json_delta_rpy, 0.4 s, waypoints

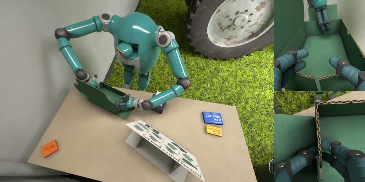R 407 -168 41, -19 8 -98, 7 100 7, 2, tips 0 -10 145, 12 8 145, -12 8 146. L 431 71 85, 6 -94 -34, -99 -1 -15, 39, tips 0 26 144, 12 -27 146, -12 -32 146. Base. Camera 787 402 898, -50 -25 -83, -44 90 0

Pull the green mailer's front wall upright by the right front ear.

{"right": {"position": {"x": -0.2, "y": 0.6, "z": 76.9}, "rotation": {"roll": 0.1, "pitch": -0.1, "yaw": 0.0}, "grip": 0.19, "thumb": {"thumb_x": 0.0, "thumb_y": -11.6, "thumb_z": 0.1}, "index": {"index_x": 0.0, "index_y": 10.3, "index_z": 1.1}, "middle": {"middle_x": 0.0, "middle_y": 12.1, "middle_z": 0.1}}, "left": {"position": {"x": -0.9, "y": 0.5, "z": -5.7}, "rotation": {"roll": 0.0, "pitch": 0.2, "yaw": 0.0}, "grip": 0.33, "thumb": {"thumb_x": 0.0, "thumb_y": 3.7, "thumb_z": 0.9}, "index": {"index_x": 0.0, "index_y": -1.1, "index_z": 0.1}, "middle": {"middle_x": 0.0, "middle_y": 1.1, "middle_z": 0.0}}, "base": {"forward": -0.1, "left": -0.1, "turn_left": 0.0}}
